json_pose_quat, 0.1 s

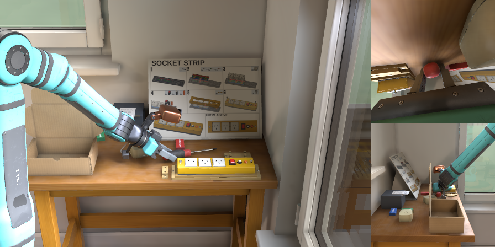R 681 -6 18, 67 -38 -64, 50 87 0, 33. Base. Camera -410 -989 918, 68 57 -47, 64 -77 0
{"arm": {"position": [0.681, -0.006, 0.018], "rotation": [0.409, 0.232, 0.875, -0.111], "gripper": 0.033}, "base": [0.000, 0.000, 0.000]}

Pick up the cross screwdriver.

{"arm": {"position": [0.682, -0.006, 0.018], "rotation": [0.409, 0.232, 0.875, -0.110], "gripper": 0.031}}
